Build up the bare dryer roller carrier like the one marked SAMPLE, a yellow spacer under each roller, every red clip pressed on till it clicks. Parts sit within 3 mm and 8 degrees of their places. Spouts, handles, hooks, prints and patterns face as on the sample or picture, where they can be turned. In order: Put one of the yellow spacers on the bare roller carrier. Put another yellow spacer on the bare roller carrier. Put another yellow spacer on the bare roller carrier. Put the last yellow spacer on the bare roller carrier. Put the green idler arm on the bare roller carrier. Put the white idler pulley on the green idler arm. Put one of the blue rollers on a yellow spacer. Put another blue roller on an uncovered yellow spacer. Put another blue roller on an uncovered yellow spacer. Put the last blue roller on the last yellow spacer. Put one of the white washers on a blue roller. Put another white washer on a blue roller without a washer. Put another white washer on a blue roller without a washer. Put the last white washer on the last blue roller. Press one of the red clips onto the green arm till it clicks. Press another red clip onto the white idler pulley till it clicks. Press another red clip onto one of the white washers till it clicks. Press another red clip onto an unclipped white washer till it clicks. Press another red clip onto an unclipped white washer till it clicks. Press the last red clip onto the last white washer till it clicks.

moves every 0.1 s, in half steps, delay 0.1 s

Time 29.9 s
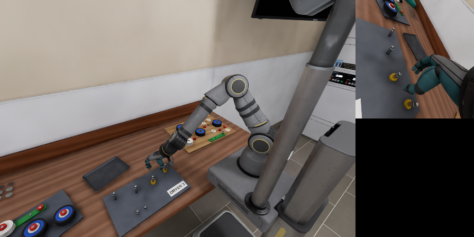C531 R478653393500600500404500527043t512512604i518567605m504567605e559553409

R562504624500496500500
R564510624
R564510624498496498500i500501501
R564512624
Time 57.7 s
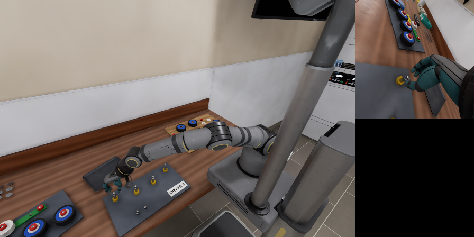C531 R437657365500600500400500503027t513520604i518561605m503559605e537583368

R582474595500512498500
R593494607500516498500
R599504610500518498500
R599508610500520498500
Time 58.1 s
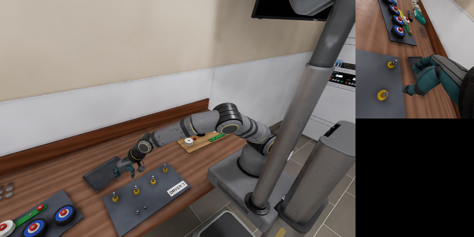C531 R448650379500600500400500509049t513509604i518570605m503570605e545568373

R601508610500520498500
R601508610500522498500
R603508608500522500500
R603508606500524500500
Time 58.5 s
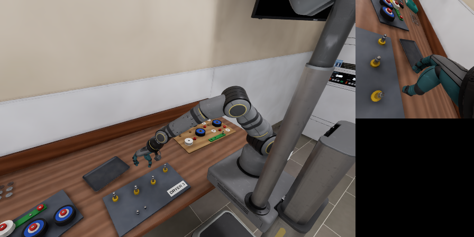C531 R465652398500600500402500520049t513508604i518570605m503570605e552557382

R605508606500524500500
R607508604500526498500
R606508602500526498500
R608508600500526498500
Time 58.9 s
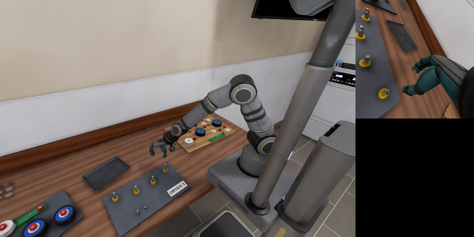C531 R482653415499600500406499534049t513508604i518570605m503570605e560550392

R610508597500526498500
R614508595500528498500
R616508595500528500500
R616510593500528500500
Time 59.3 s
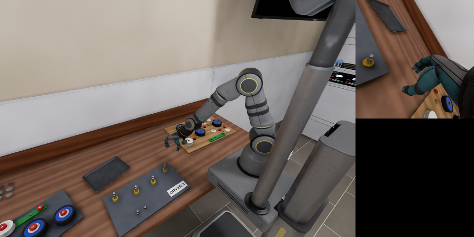C531 R500654432500600500412500548049t513508604i518570605m503570605e569546401

R618510591500526500500
R620508589500526500500
R622508587500526498500
R623508585500526498500
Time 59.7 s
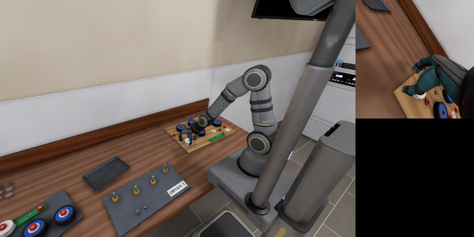C531 R519656447500600500421500561049t513508604i518570605m503570605e579545408

R623508583500524498500
R625508581500522500500e562502530
R625508581500522500500e566506530
R627506578500520500500e572508530
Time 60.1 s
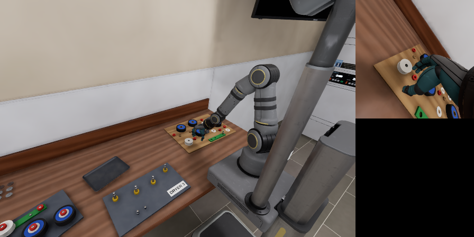C531 R539657461500600500430500571049t513508604i518570605m503570605e587544412

R627508578500520500500
R627512574500518500500
R621520571500516500500
R602532560500512498500
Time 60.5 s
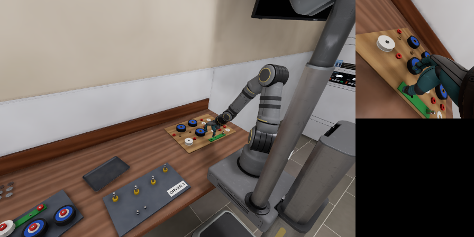C531 R560659474499600500439500579049t513508604i518570605m503570605e600546418

R579544545500508498500
R548550527
R525548515
R508532506
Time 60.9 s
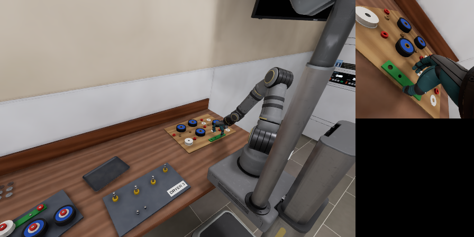C531 R574665483500600500443500582049t513508604i518570605m503570605e609552425

hold
hold
hold
hold
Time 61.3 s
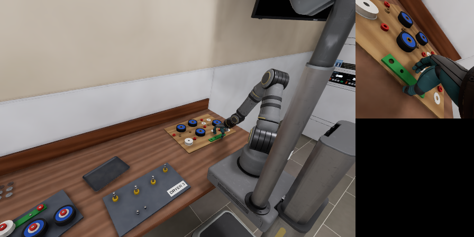C531 R575670483500600500443500582049t513508604i518570605m503570605e608554429

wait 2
R498500500
hold
R496500500
R498500500
hold
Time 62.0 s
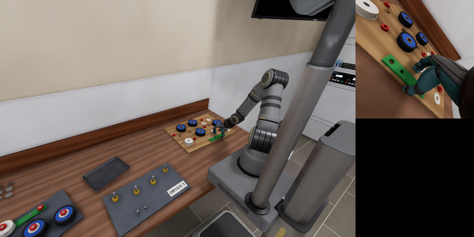C531 R575670483500600500443500582049t513508604i518570605m503570605e608554429

hold
R500508502t500504500i500497500m500497500
R500516502t500510500i500491500m500491500
R500516502t500513500i500488500m500488500
Rt500511500i500488500m500488500
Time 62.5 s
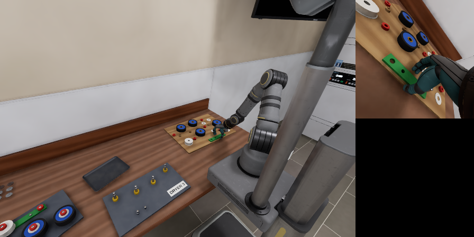C531 R575671483500600500443500582039t513514604i518565605m503565606e608555430

R500504500500502500500t500510500i500489500m500488500
Rt500499500i500496500m500495499
Rt500503499i500499499m500499499
Rt501512496i500494497m500499498
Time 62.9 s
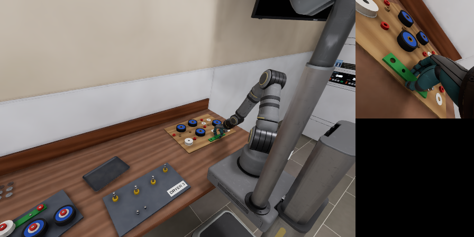C531 R575671484500600501444499583024t513520605i518557606m503557606e607555431

Rt502519494i499489496m500497498
hold
Rt502518495i499487497m500494499
hold
Ri500486496m500493498
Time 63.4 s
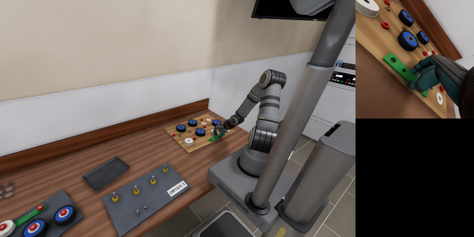C531 R575672483500600500444500583021t512523604i517556605m503557605e607555431

R502500500t502518494
R502488500
R500470500
R490446497
R475432489
